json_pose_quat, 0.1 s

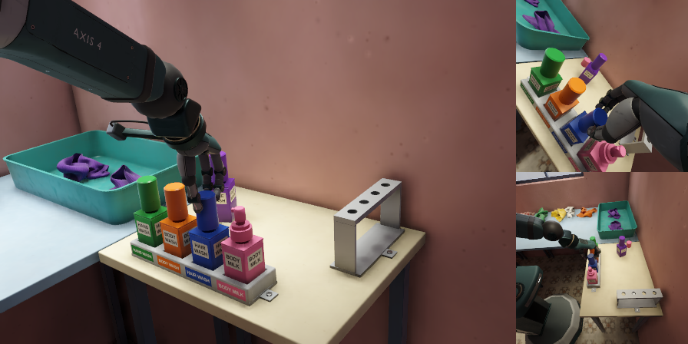R 510 155 950, 0 0 -100, 95 30 0, 34, tips 15 22 124, 24 71 126, 6 71 125. Base. Camera 7 -395 1269, 71 61 -35, 63 -78 -7
{"arm": {"position": [0.510, 0.155, 0.950], "rotation": [0.000, 0.593, 0.805, -0.001], "gripper": 0.034, "thumb": [0.015, 0.022, 0.124], "index": [0.024, 0.071, 0.126], "middle": [0.006, 0.071, 0.125]}, "base": [0.000, 0.000, 0.000]}

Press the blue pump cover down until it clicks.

{"arm": {"gripper": 0.051, "thumb": [0.015, 0.011, 0.124], "index": [0.024, 0.082, 0.126], "middle": [0.006, 0.081, 0.125]}}
